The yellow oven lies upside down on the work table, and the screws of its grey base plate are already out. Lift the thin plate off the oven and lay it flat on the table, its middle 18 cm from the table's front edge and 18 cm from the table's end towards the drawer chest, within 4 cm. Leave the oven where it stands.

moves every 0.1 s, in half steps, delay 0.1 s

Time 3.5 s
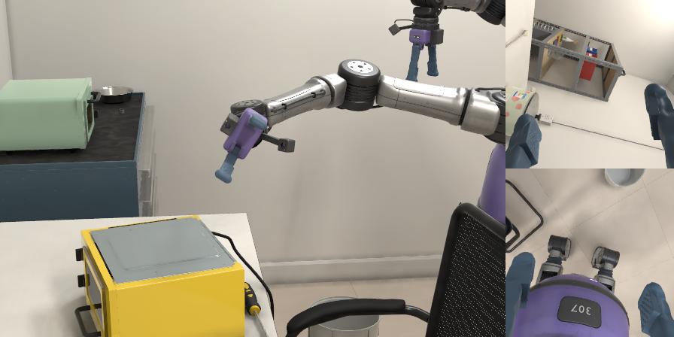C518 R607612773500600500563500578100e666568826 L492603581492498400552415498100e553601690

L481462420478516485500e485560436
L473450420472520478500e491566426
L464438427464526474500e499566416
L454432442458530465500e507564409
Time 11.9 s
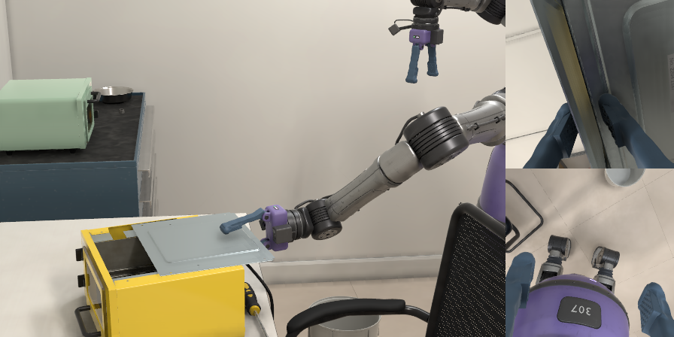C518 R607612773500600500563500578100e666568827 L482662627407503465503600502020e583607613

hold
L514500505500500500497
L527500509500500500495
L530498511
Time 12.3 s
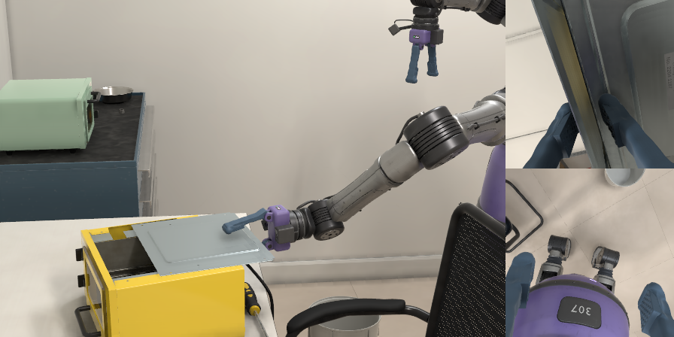C518 R607612773500600500563500578100e666568827 L485662629407503465503600501015e583605613

L525498510
L514500507
L504502501
hold
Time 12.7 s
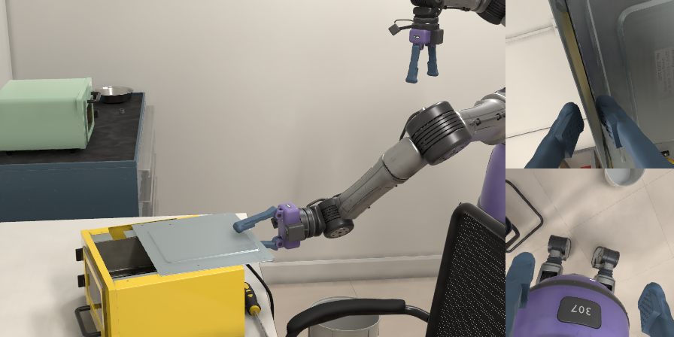C518 R607612773500600500563500578100e666568827 L489662630407503465503600501015e584604613

L500502500500500500485
hold
hold
hold
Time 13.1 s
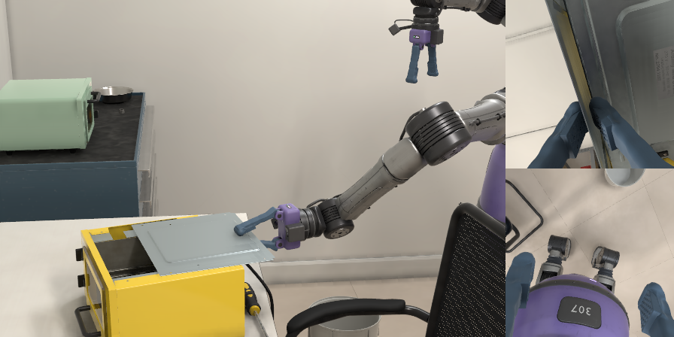C518 R607612773500600500563500578100e666568827 L489662630407503465503600501002e584604613

L500498500
L500490500497500505500
L500482500495500512500
L500472500492500518500
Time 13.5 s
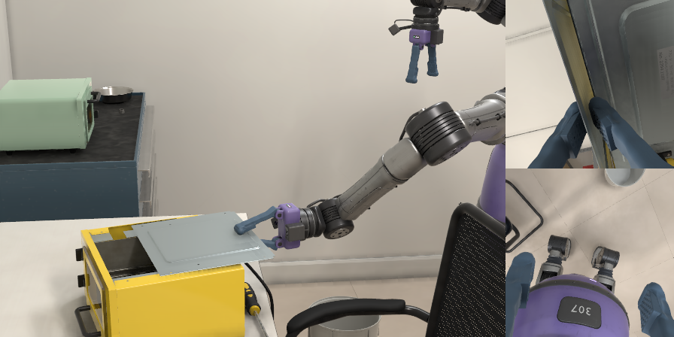C518 R607612773500600500563500578100e666568827 L489661630406499465499600499002e584604613

L500462500492500525500
L500460500491500527500
L500462500489500528500
L500470500491500523500
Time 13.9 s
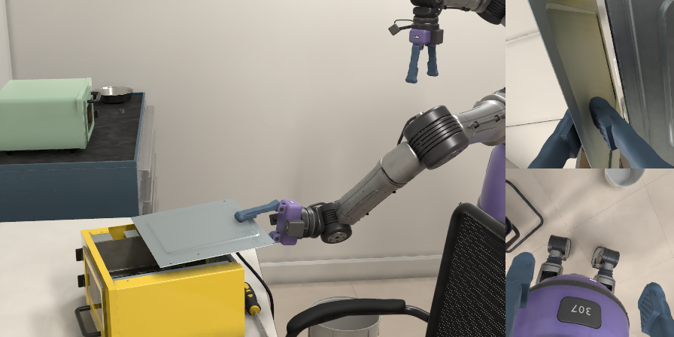C518 R607612773500600500563500578100e666568827 L489653630408479466481598492002e583607613

L500480500496500516500
L500488500498500509500
hold
hold
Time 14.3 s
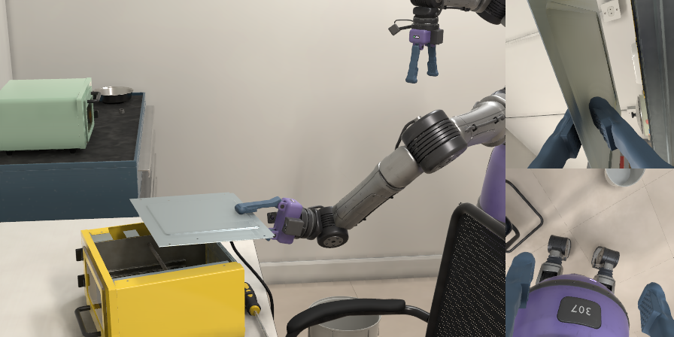C518 R607612773500600500563500578100e666568827 L489650630410472466474596491002e582608613

hold
L496498517
L491498537498502501500
L485498562500506500500
L480498582500508500500
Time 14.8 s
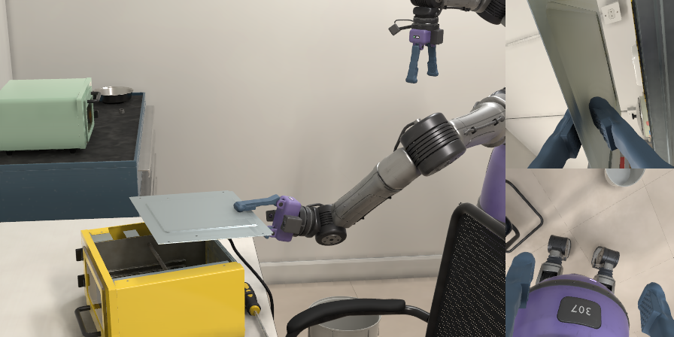C518 R607612773500600500563500578100e666568827 L487650636410473467475596490002e581612614

L477498595500508500500
L477498601499508498500
L475498604499510498500
L474498606500510500500
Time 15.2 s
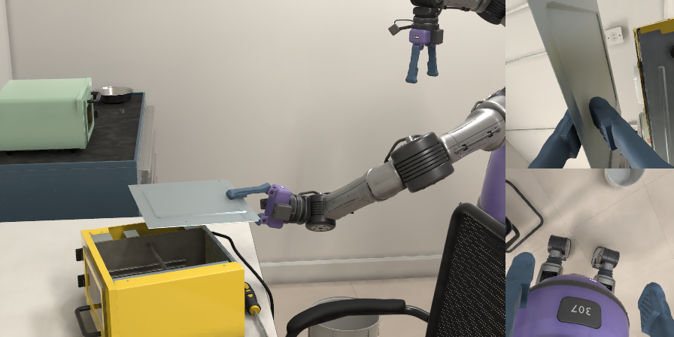C518 R607612773500600500563500578100e666568827 L482650657407475472476597492002e576624620

L475500604500510500500
L475500604499510498500e472550551
L475498604500510500500e470546559
L476498605502508499500
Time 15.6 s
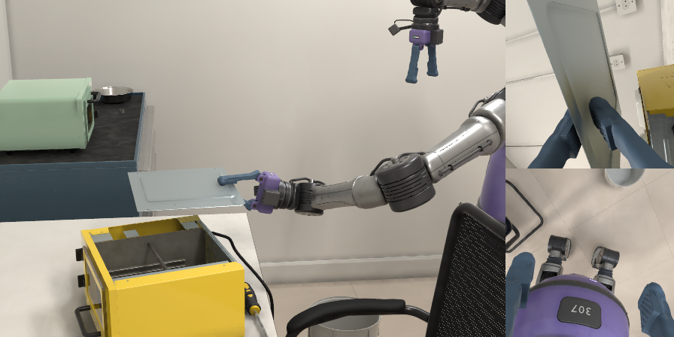C518 R607612773500600500563500578100e666568826 L476650680405476479477597494002e570637631

L475500604501508498500
L475500604499510498500
L479510594499510496500
L482524581502508491500
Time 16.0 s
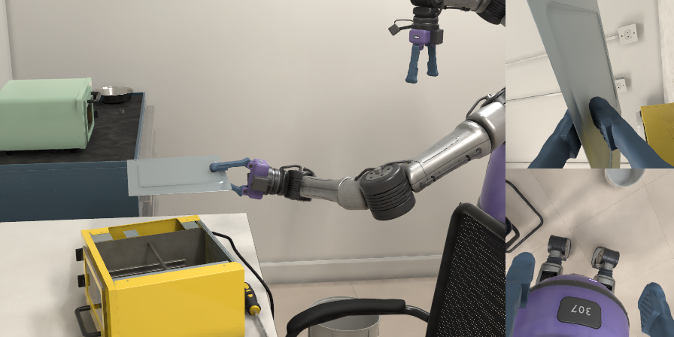C518 R607612773500600500563500578100e666568827 L470650703404479485479598496002e565645647

L484548558502506485500
L488570534502504477500
L493586512503502470500e499512519
L495590503505500470500e501510512
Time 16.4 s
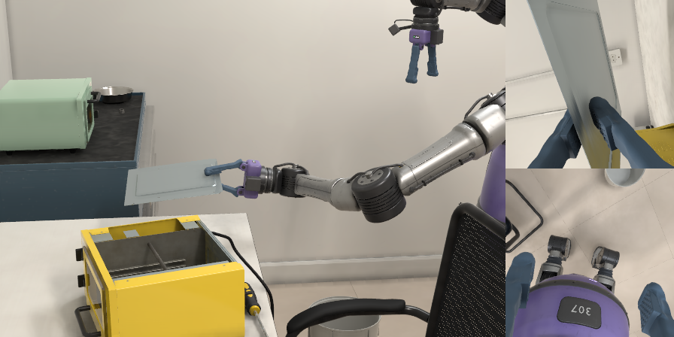C518 R607612773500600500563500578100e666568827 L467662715401494488494600499002e564650655

L500580500504500476500
L506568498503500481500
L508556500501500481500
L510550499501500479500
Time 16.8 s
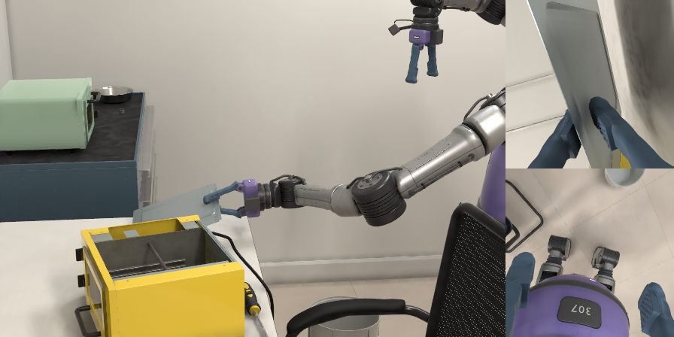C518 R607612773500600500563500578100e666568827 L467680715402512488512599502002e565652657

L513550501504500476500
L515552502504500474500
L513546503504500476500
L511536501503500481500
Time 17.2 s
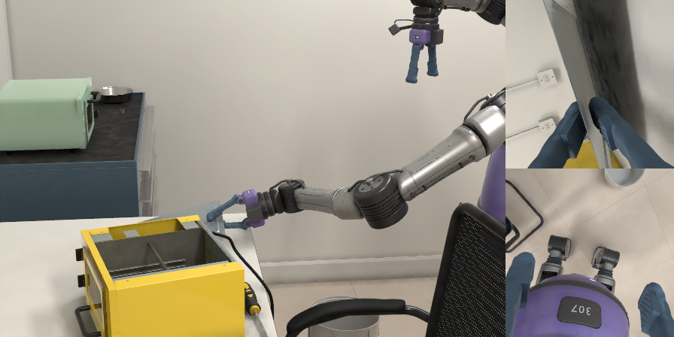C518 R607612773500600500563500578100e666568826 L470691715405530488530595504002e565654657

L506520500501500487500
L502506501500500494500
hold
hold
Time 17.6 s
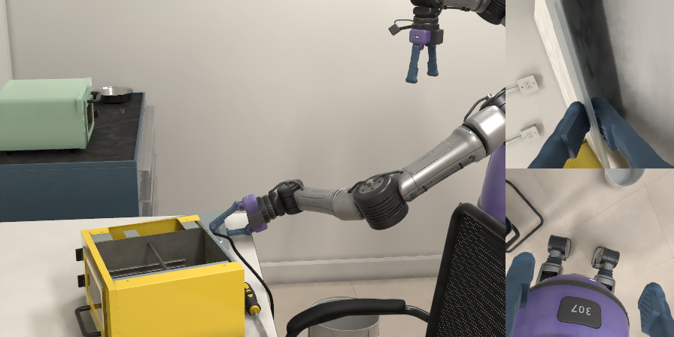C518 R607612773500600500563500578100e666568826 L471694715408537489537593504002e565654657

L500500500502500491510
L498500499502500485520
L499498498503500479500
L504498501503500472508
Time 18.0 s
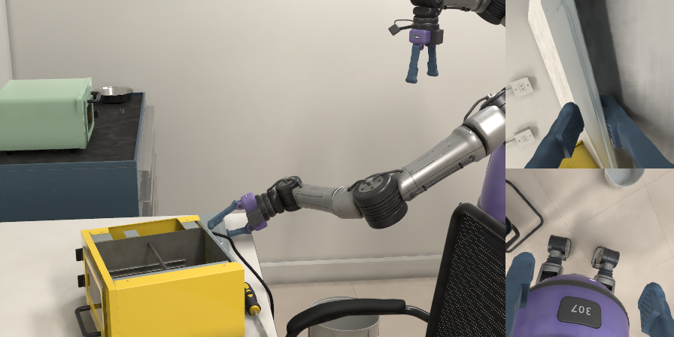C518 R607612773500600500563500578100e666568826 L471694715411544489544590506026e565652657

L509498502503500472500
L517500502504500474505
L523498502503500479500
L530498505502500485509
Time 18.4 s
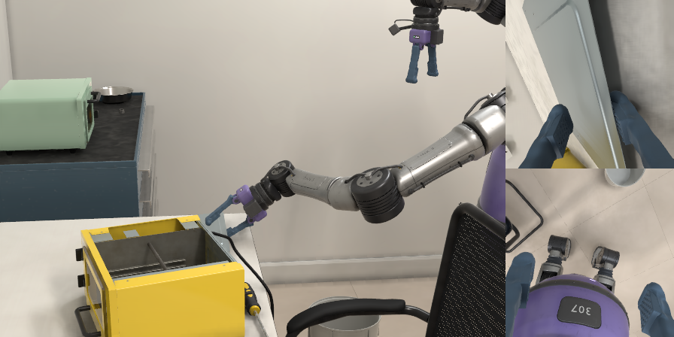C518 R607612773500600500563500578100e666568826 L473694715421561490561579508038e563649656

L532486504501500489500
L538476505500500492521e497482482
L540452504
L543434505500500500529
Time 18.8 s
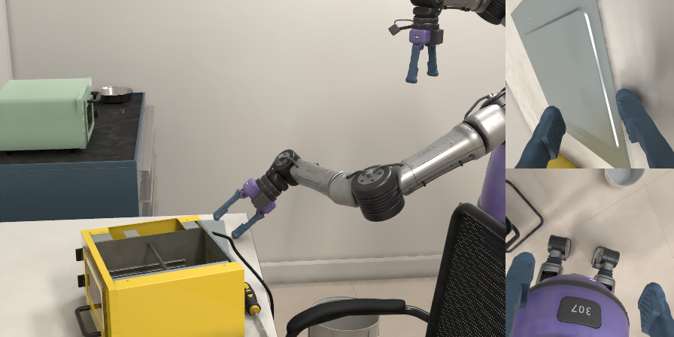C518 R607612773500600500563500578100e666568827 L481690716426567491566574508068e563646652

L536420503
L527416501500498500518
L517432504
L509454502
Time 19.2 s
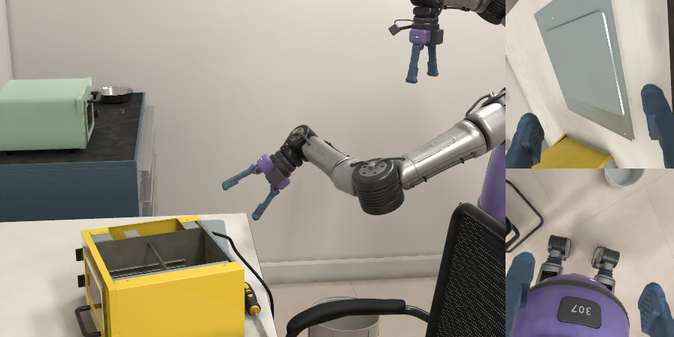C518 R607612773500600500563500578100e666568827 L489673717426567491566575508100e562641649

L504478501
L500492500
hold
hold
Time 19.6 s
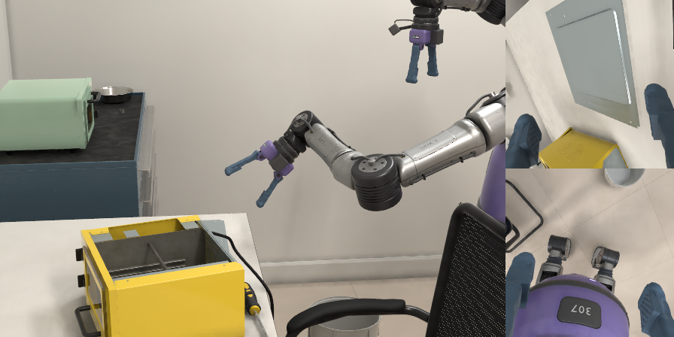C518 R607612773500600500563500578100e666568827 L490668717426567491566574509100e562640649

hold
hold
hold
hold
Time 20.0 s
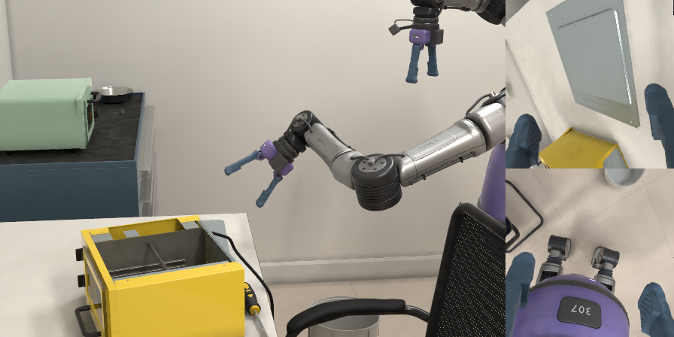C518 R607612773500600500563500578100e666568827 L489668717426567491566574509100e562640649

hold
hold
hold
hold
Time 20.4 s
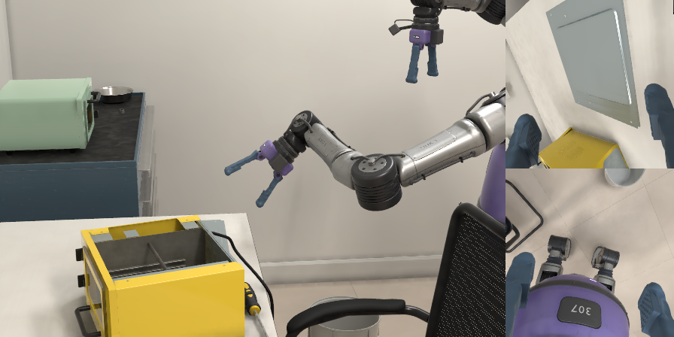C518 R607612773500600500563500578100e666568827 L489668717426567491566574509100e562640649

done
